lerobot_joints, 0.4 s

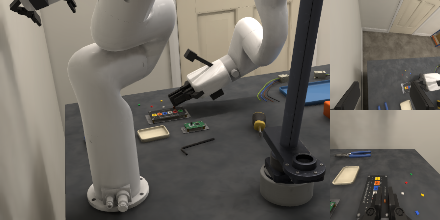R joints 55 41 -20 112 113 66 -147, 436 160 45, -11 92 -37, 99 12 0, 12. L joints -46 -34 12 144 51 54 -56, 447 460 310, 62 -22 -76, -1 -96 26, 89. Camera -698 258 508, 91 -5 -40, -9 -99 -8
{"right_j1.pos": 55.0, "right_j2.pos": 41.1, "right_j3.pos": -19.6, "right_j4.pos": 112.5, "right_j5.pos": 112.8, "right_j6.pos": 65.9, "right_j7.pos": -146.7, "right_grip.pos": 13, "left_j1.pos": -46.3, "left_j2.pos": -33.7, "left_j3.pos": 11.9, "left_j4.pos": 144.4, "left_j5.pos": 50.7, "left_j6.pos": 53.6, "left_j7.pos": -56.4, "left_grip.pos": 100}

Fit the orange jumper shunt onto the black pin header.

{"right_j1.pos": 61.4, "right_j2.pos": 37.4, "right_j3.pos": -22.1, "right_j4.pos": 110.8, "right_j5.pos": 102.8, "right_j6.pos": 52.5, "right_j7.pos": -134.8, "right_grip.pos": 13, "left_j1.pos": -46.3, "left_j2.pos": -33.7, "left_j3.pos": 11.9, "left_j4.pos": 144.4, "left_j5.pos": 50.7, "left_j6.pos": 53.6, "left_j7.pos": -56.4, "left_grip.pos": 100}
